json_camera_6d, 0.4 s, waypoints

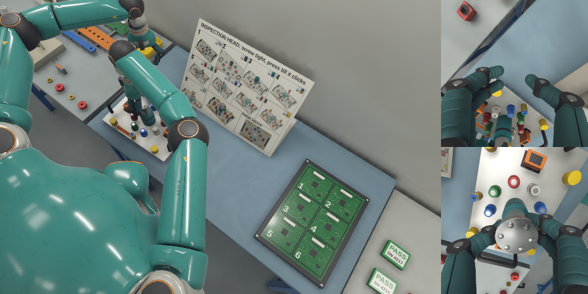R -256 -137 931, -2 44 90, -20 88 -43, 26, tips 0 -21 144, 12 22 146, -12 22 146. L -261 -310 1020, -2 43 90, 99 -11 7, 30, tips 0 24 145, 12 -23 146, -12 -23 146. Base. Camera 897, 2 -43 -90
{"right": {"position": [-0.256, -0.137, 0.931], "rotation": [0.979, 0.192, -0.069, -0.203, 0.879, -0.432], "gripper": 0.026, "thumb": [0.000, -0.021, 0.144], "index": [0.012, 0.022, 0.146], "middle": [-0.012, 0.022, 0.146]}, "left": {"position": [-0.261, -0.310, 1.020], "rotation": [-0.130, -0.898, 0.420, 0.991, -0.111, 0.069], "gripper": 0.030, "thumb": [0.000, 0.024, 0.145], "index": [0.012, -0.023, 0.146], "middle": [-0.012, -0.023, 0.146]}, "base": [0.000, 0.000, 0.000]}

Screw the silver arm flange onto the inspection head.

{"right": {"position": [-0.255, -0.134, 0.935], "rotation": [0.415, 0.823, -0.389, -0.910, 0.365, -0.198], "gripper": 0.011, "thumb": [0.000, 0.004, 0.132], "index": [0.012, 0.000, 0.138], "middle": [-0.012, 0.001, 0.138]}, "left": {"position": [-0.261, -0.310, 1.020], "rotation": [-0.130, -0.898, 0.420, 0.991, -0.111, 0.069], "gripper": 0.030, "thumb": [0.000, 0.023, 0.145], "index": [0.012, -0.023, 0.146], "middle": [-0.012, -0.022, 0.146]}, "base": [0.000, 0.000, 0.000]}
